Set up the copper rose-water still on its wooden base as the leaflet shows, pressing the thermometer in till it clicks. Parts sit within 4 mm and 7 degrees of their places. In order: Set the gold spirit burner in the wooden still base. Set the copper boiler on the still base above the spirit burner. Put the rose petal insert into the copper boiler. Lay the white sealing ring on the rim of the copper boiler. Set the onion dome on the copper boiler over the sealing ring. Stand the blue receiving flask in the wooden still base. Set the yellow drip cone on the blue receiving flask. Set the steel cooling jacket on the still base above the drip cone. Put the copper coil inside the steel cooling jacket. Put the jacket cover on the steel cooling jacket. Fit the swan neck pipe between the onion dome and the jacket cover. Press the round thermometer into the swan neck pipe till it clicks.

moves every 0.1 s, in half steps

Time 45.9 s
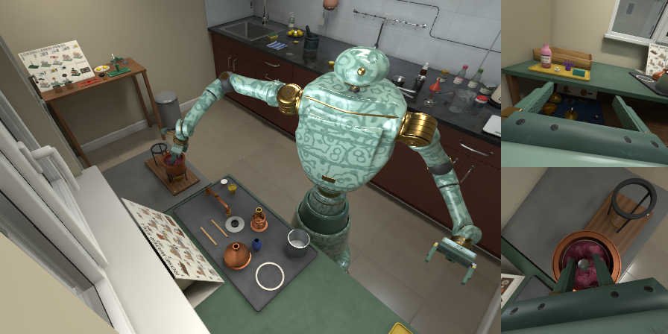C543 R392729504455589500499500600034e466644546 L667744365429508430431505572110e692702464

hold
R500486500
R500462500
R512446487500496500500
R530446462501488497500e512496519
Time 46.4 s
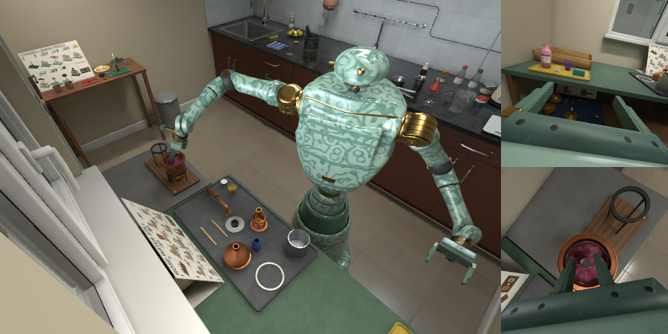C543 R393722503455589499498499600034e467642548 L667744365429508430431505572110e692702464

R546462438503482497500
R558486420503478497500
R566504413504476494500
R571510408504476494500
R571510410504476494500
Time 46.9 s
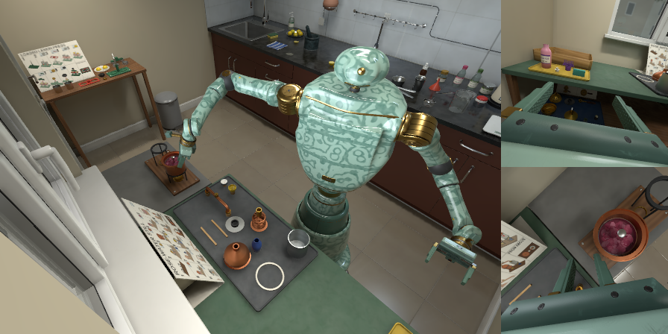C543 R409718483459591494478497597034e466643546 L667744365429508430431505572110e692702464

R571510410502474495500
R568510414502474495514
R570510411504474494500
R570512413504476494513
R572512412503476497500
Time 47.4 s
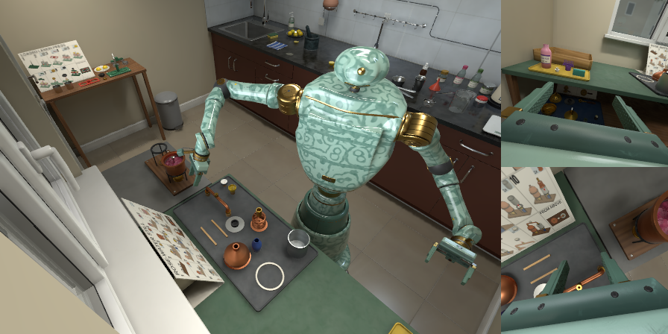C543 R429721459465593488455495589061e460648534 L667744365429508430431505572110e692702464

R571510415503476497500
R573512414504474494500e481520432
R573514414504474494500
R569512416502476495500
R573514419502476495500
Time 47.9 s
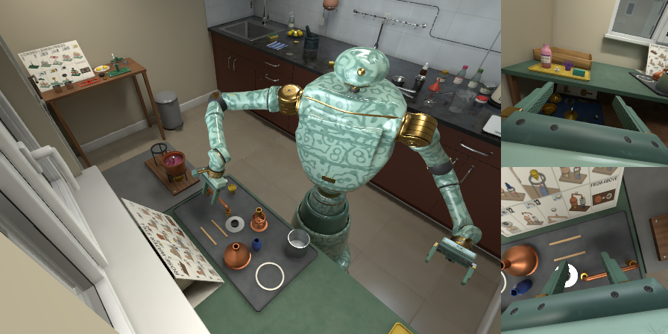C543 R449724436473595484435494576061e456655515 L667744365429508430431505572110e692702464

R573514419503476497500
R576514415503474497500
R574514418502474495500
R573514419504476494500
R573514420504476494500
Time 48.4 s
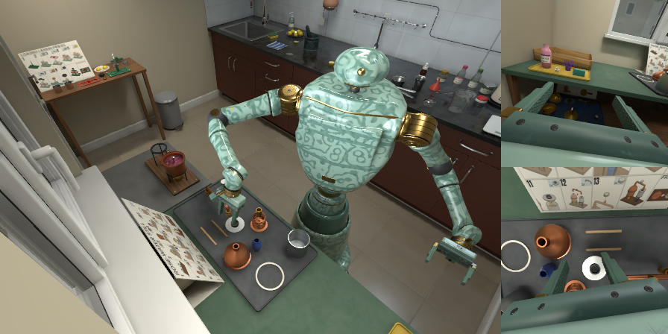C543 R470729413481596482419495558061e458661491 L667744365429508430431505572110e692702464

R575516420502476495500
R577518419502474495500
R573522420503476497500
R572530423503476497500
R571538426500476496500
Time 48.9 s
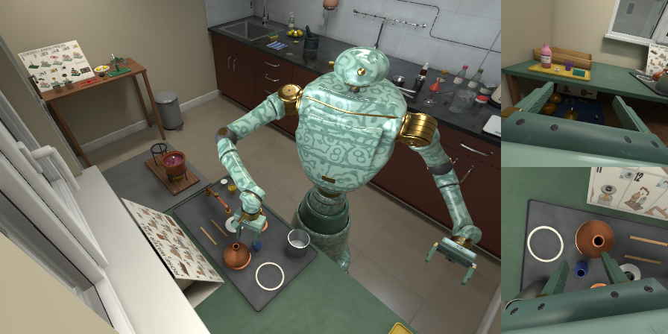C543 R491735392490598482407497537061e468668467 L667744365429508430431505572110e692702464

R568544429500478496500
R563552433501480497500e567526432
R560556436501480497500
R550548447501484497500
R537536463501488497500
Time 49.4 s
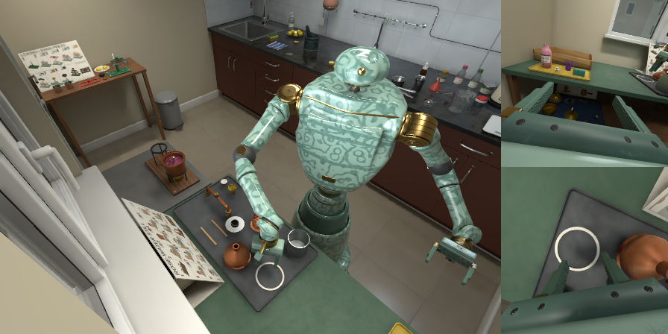C543 R508748374497599483402500519061e487675450 L667744365429508430431505572110e692702464

R520522479499492498500
R506510493
hold
hold
hold
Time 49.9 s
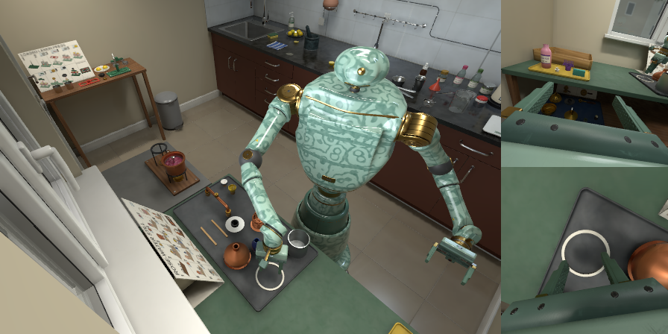C543 R511751371498599483401501515061e491677448 L667744365429508430431505572110e692702464

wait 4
R498500501
hold
hold
hold
R500520500
R501540502
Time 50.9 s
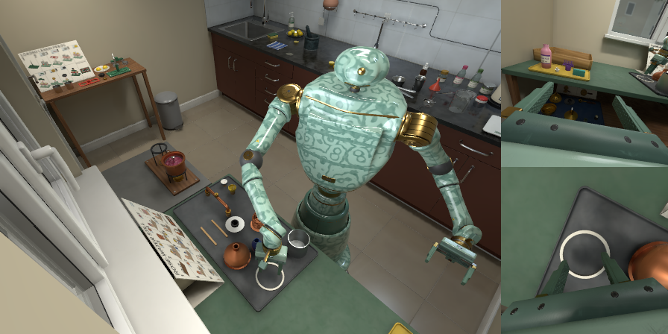C543 R511754371498599483401501516061e492678448 L667744365429508430431505572110e692702464

R501546502
R501542502
R500532500
R500524500500500500520
R500512500
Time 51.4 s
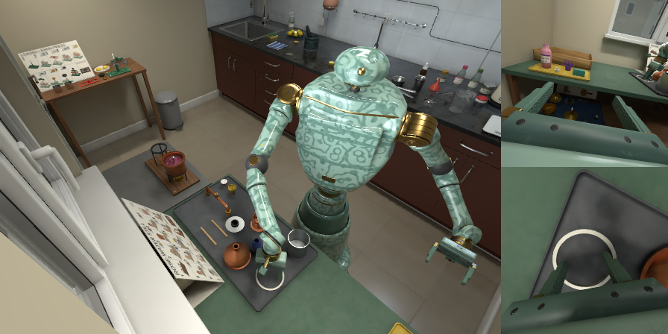C543 R511763371499599483401501516079e497683447 L667744365429508430431505572110e692702464

hold
hold
R497500503
R497488503
R498472501
R500454500
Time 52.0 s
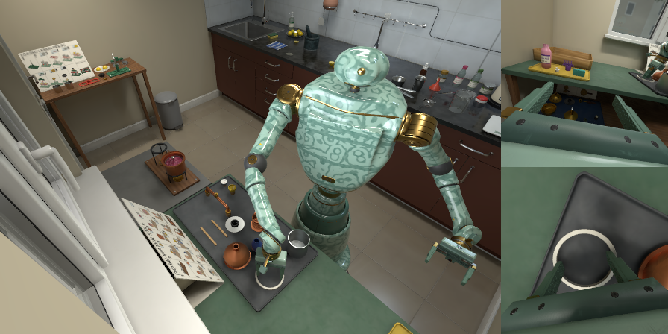C543 R511761371498599483401501516078e496682447 L667744365429508430431505572110e692702464

R500444500
R501452502
R500466500
R500482500
hold
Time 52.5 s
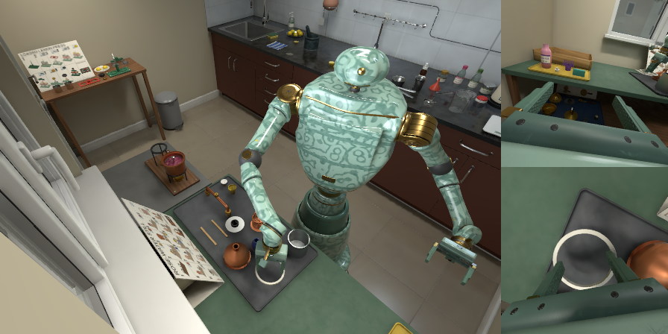C543 R511750371498599483401501516078e491677448 L667744365429508430431505572110e692702464

hold
hold
R489482515500504500500
R473462530500510500500e452476526
R459446547500514500500e434466540
R449438560500518500500
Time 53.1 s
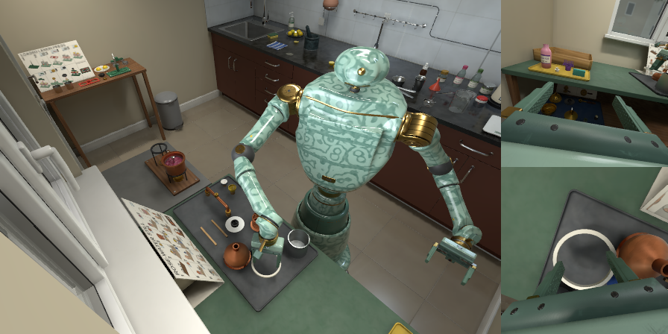C543 R506743377497598483402501522078e482673453 L667744365429508430431505572110e692702464

R441440567500520500500
R433446575502524499500
R431460580502524499500
R428468583502526499500
R427478586502526499500
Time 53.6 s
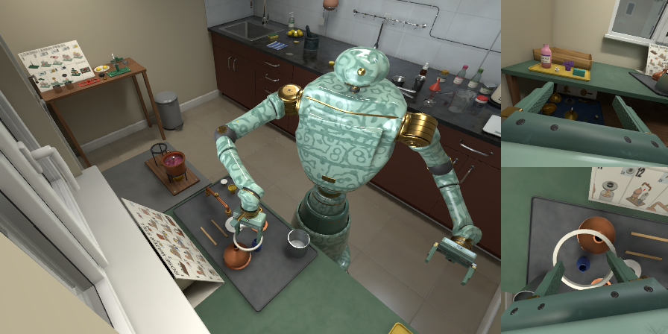C543 R488730397493598484409501542078e465665473 L667744365429508430431505572110e692702464

R425482587502526499500
R426484584502526499500
R425484587502528499500
R425486587502526499500
R427486586500526500500
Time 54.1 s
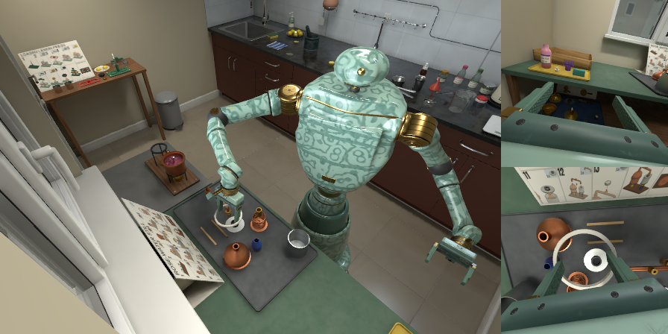C543 R467726419490599486422501563078e456659497 L667744365429508430431505572110e692702464

R427484586501526502500
R428484583503526501500
R426486584502526499500
R428486583500526500500
R427486586500526500500
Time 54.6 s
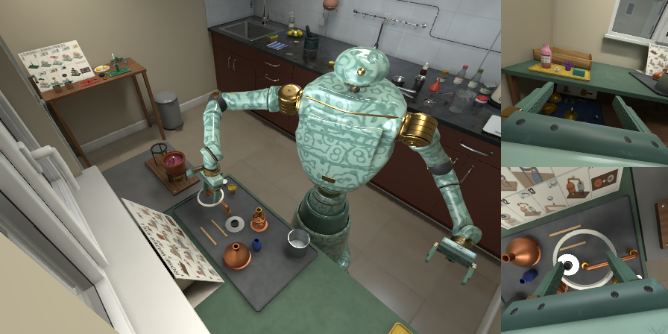C543 R447722442487599489440501580078e456653519 L667744365429508430431505572110e692702464

R427488586500526500500
R427488581500526500500
R427488581502526499500
R428490583502526499500
R429490585501526502500
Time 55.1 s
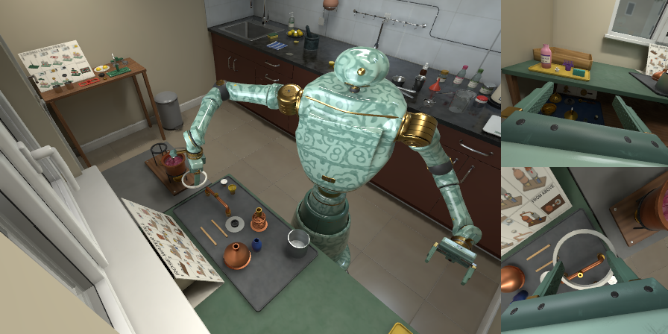C543 R426719465485599493462501593078e460648535 L667744365429508430431505572110e692702464

R430490583501526502500
R426490584500526500500
R426490584500526500500
R427492586501526502500
R432496582501524502500
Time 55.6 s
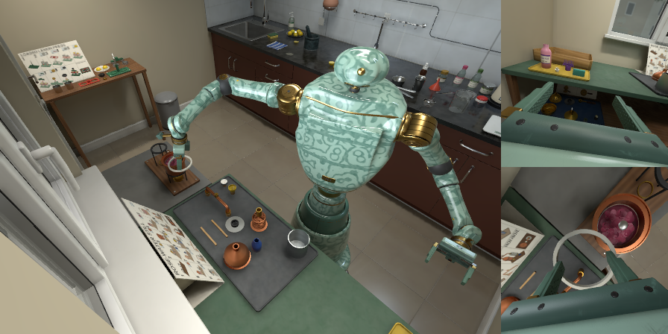C543 R406717487484599497486500599078e463645541 L667744365429508430431505572110e692702464

R437500573500522500500
R457514552500516500500
R476524527501510502500
R491518510
hold
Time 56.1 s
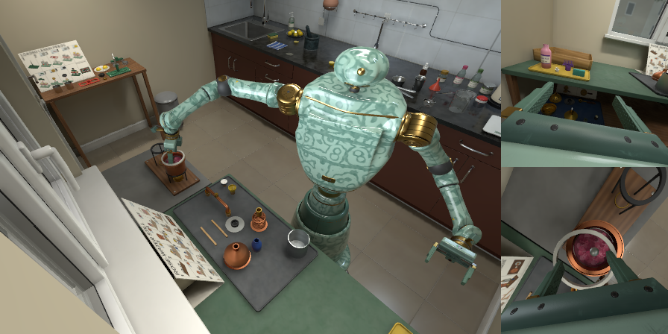C543 R396720499484599499499500600078e462646540 L667744365429508430431505572110e692702464

hold
hold
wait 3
R501498497
hold
hold
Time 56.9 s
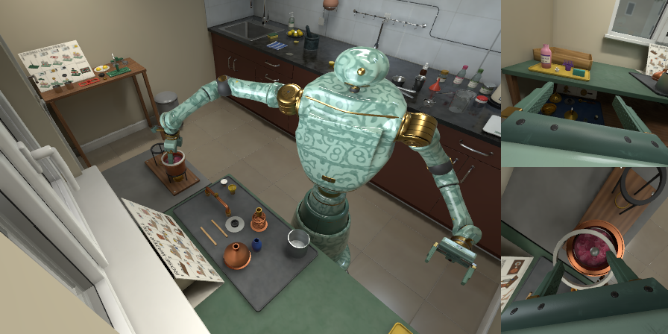C543 R396720499483599500499500600078e462646540 L667744365429508430431505572110e692702464

hold
R492502518
R484508535499500498500
R486520529
R495530515
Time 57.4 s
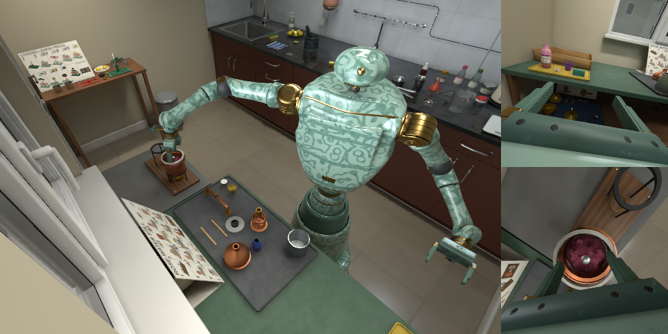C543 R393724504484599499499501600078e462646539 L667744366429508430431505572110e692702464

R500528504
R500520500
R500510500
hold
hold
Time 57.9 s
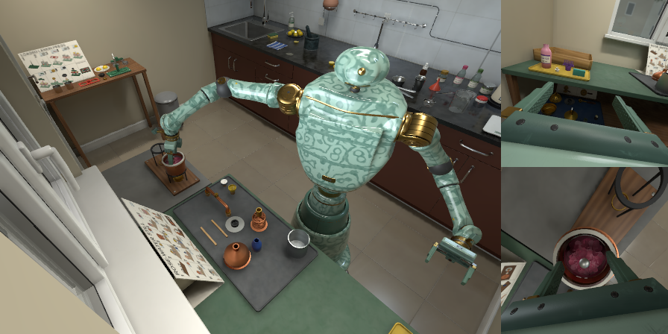C543 R393727504484599498499502600078e462647538 L667744365429508430431505572110e692702464

R500492500
R500482500
R500482500
hold
hold
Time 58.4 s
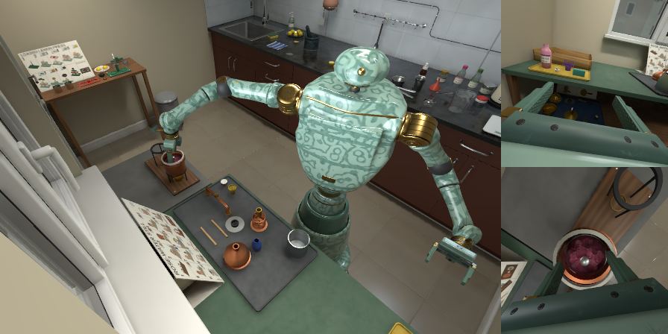C543 R393724504484599499499501600078e462646539 L667744365429508430431505572110e692702464

hold
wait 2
R501506502
R499514503
R499516503
R500514500
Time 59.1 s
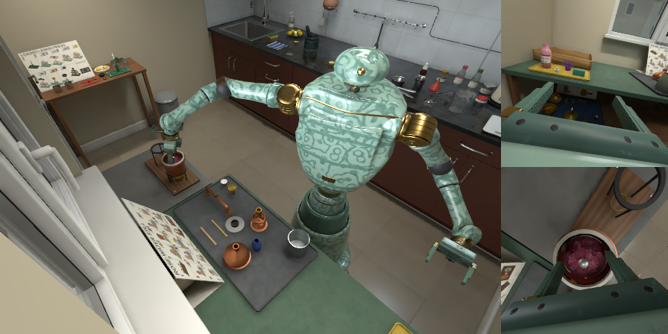C543 R393726504484599499499501600078e462647538 L667744365429508430431505572110e692702464

hold
hold
hold
R500502500500500500490
R500502500500500500490
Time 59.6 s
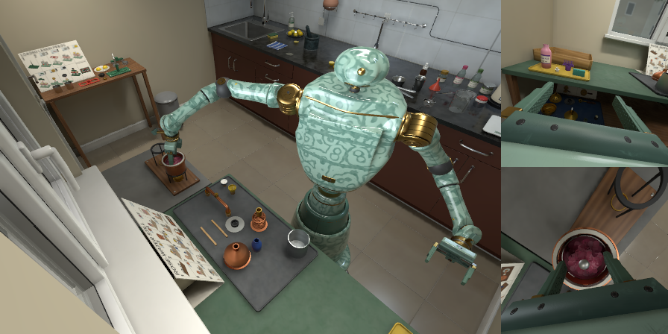C543 R393728504484599500499500600068e462647538 L667744365429508430431505572110e692702464

hold
hold
R501486502
R501462502
R513452484499496503497
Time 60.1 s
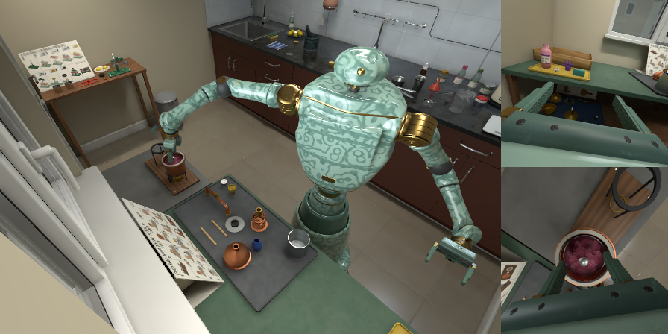C543 R393723504484599499499500600068e462646539 L667744365429508430431505572110e692702464

R531454455497488503500
R546468434497482503500
R556488421498478505500
R560502413496476506500
R561506412495476504500
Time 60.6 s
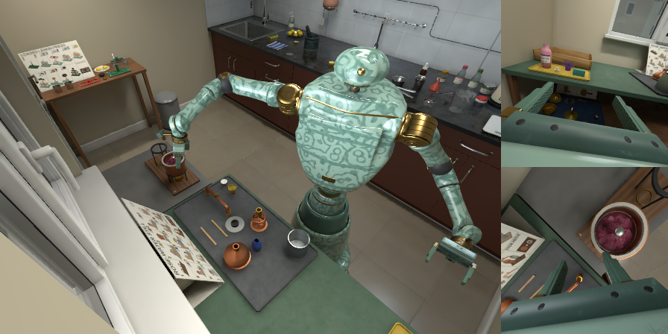C543 R408718485479598493480503598065e464643543 L667744365429508430431505572110e692702464

R562508410495474504489
R562508410496476506500
R563508412496476506487
R562508414496476506500
R563508412495476504500
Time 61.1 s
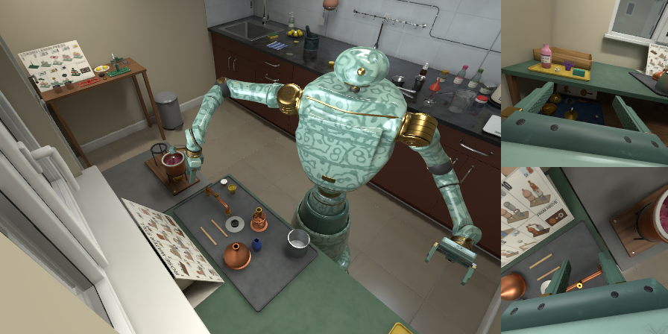C543 R425720461476596484458504590052e461647537 L667744365429508430431505572110e692702464

R563508412495476504500
R562510414498476505500
R562512414498476505500e484524446
R561512412496476506500
R561510412496476506500
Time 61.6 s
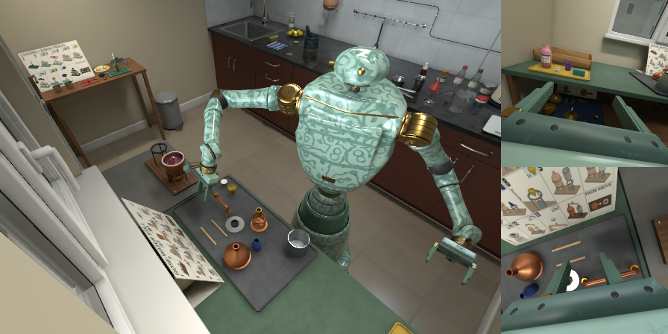C543 R443723437476594476438504578052e457654523 L667744365429508430431505572110e692702464

R563512412496476506500
R561512412496476506500
R560514415495476504500
R562514414495476504500
R564514413496476506500e507524422
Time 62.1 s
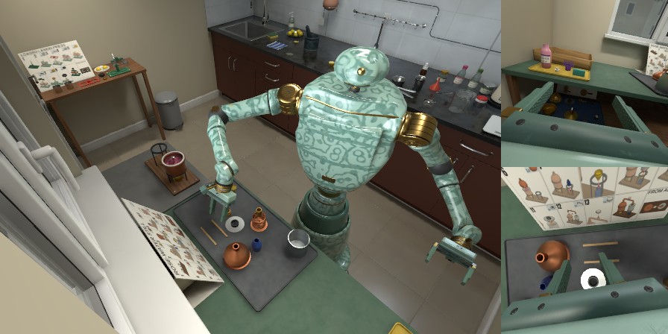C543 R460727413478592467422503562052e457663504 L667744365429508430431505572110e692702464

R564516413496476506500
R561516417496476506500
R558514420496478506500
R550512432496482506500
R537508453497486503500
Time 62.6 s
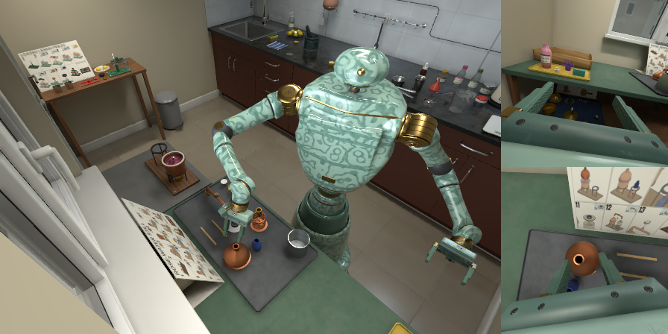C543 R476731392480590460411500545052e462669483 L667744365429508430431505572110e692702464

R521506472498492501500
R506502489
R502500499
R501498502498500501500
hold
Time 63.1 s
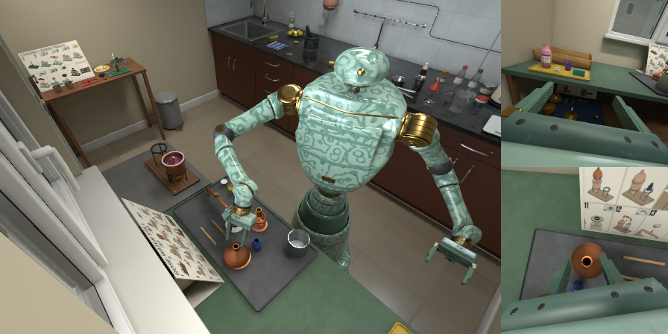C543 R478731390481589459410500543052e463670480 L667744365429508430431505572110e692702464

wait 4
R499500503
hold
hold
hold
R500522500
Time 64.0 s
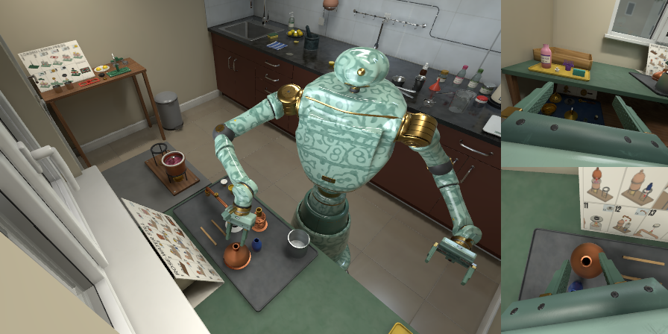C543 R477732390481589459410501543052e463670480 L667744365429508430431505572110e692702464

R500542500
R500546500
R498540501
R500534500
R502524499
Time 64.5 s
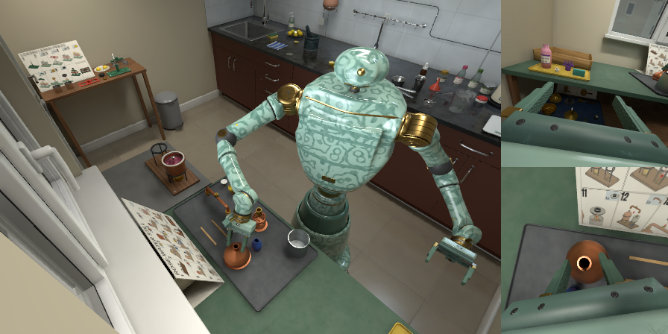C543 R478743390481589459410501543052e465675480 L667744365429508430431505572110e692702464

R501512502
hold
hold
R500500500500500500465
hold
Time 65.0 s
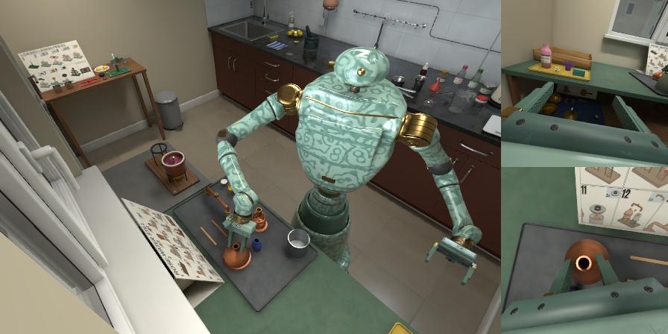C543 R478744390481589459410501543028e466676480 L667744365429508430431505572110e692702464

hold
hold
R498496501
R498484501
R500468500500500500490
R502452499
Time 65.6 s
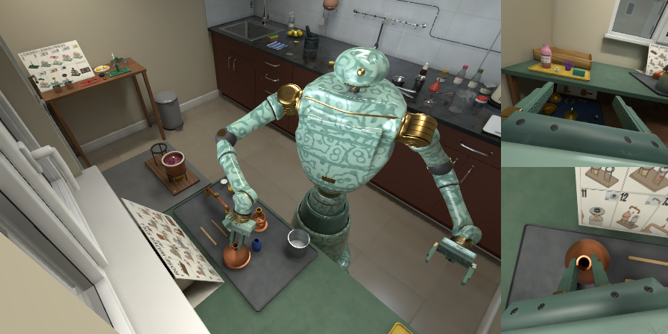C543 R477741390481589459410501543024e465675480 L667744365429508430431505572110e692702464

R501442502
R500448500
R500464500
R500482500
hold
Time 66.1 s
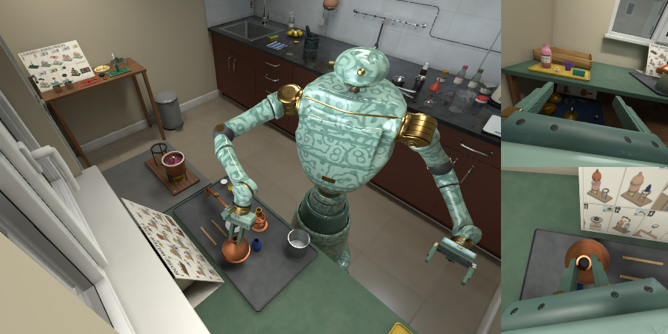C543 R477730390481589459410500543024e463670480 L667744365429508430431505572110e692702464

hold
R486490519500506500500
R471480540500512500500
R454472562500518500500
R443468577500524500500
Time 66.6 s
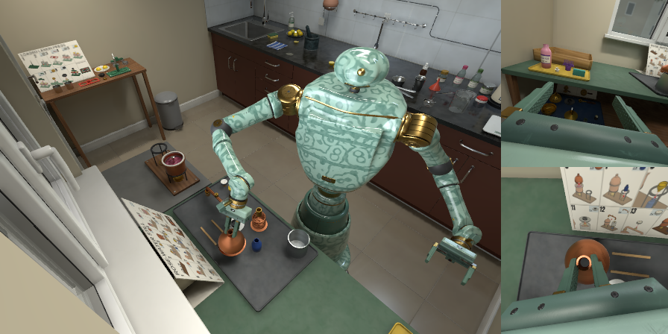C543 R471727398478589461414500550024e460667488 L667744365429508430431505572110e692702464

R438466581500526500500
R437464584500526500500
R435466585500526500500
R433466586500528500500
R434466587501528502500
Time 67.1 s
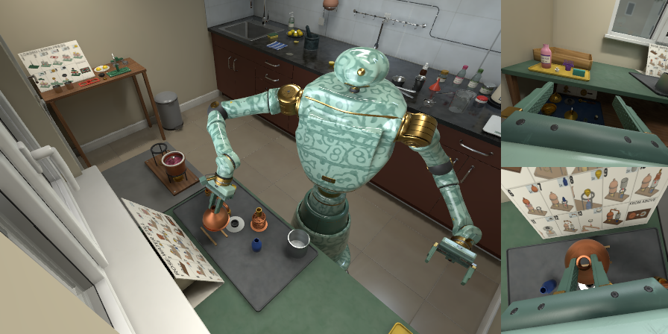C543 R453718420469589468429501570024e456659509 L667744365429508430431505572110e692702464

R436468587501526502500
R436468587500528500500
R436468587500528500500
R436470587500528500500
R438472586502526499500
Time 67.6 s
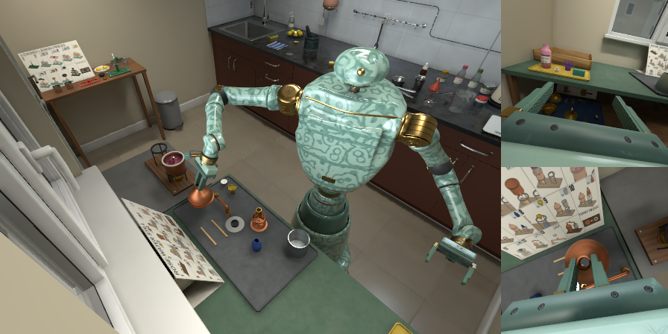C543 R435710444462589477449500586024e458650529 L667744365429508430431505572110e692702464

R436470587503526501500
R435470589501528502500
R437474588500528500500
R437474588500528500500
R437474588501528502500
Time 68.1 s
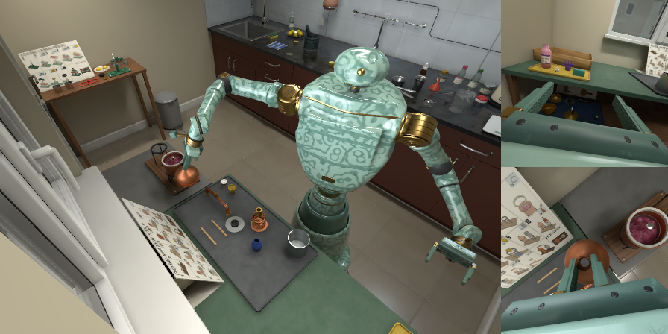C543 R417703467457590488473500596024e464643542 L667744365429508430431505572110e692702464

R437478588501528502500
R438488586501526502500e514494524
R442496580501524502500e512500519
R457498563500520500500
R472500542500514500500
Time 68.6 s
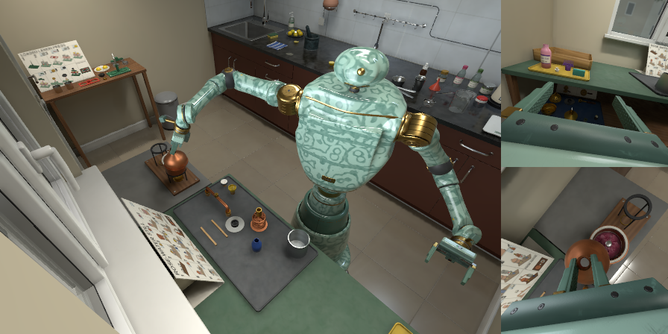C543 R401700489455590499496499600024e468641549 L667744366429508430431505572110e692702464

R486498519
hold
hold
hold
hold
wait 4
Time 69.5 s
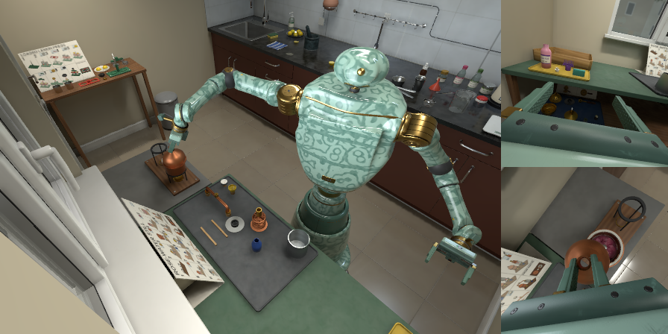C543 R399701491455589500498499600024e468641549 L667744365429508430431505572110e692702464

R493498520
R482498542
R473500556
R473502556
R481508542
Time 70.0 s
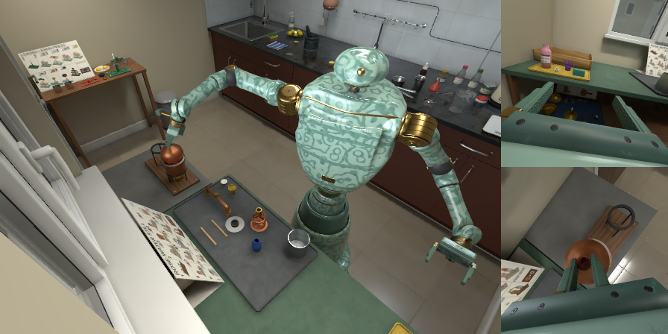C543 R393701503455589500498500600024e470639552 L667744366429508430431505572110e692702464

R491512521
R497516510
R501518502
R500518500
R500516500
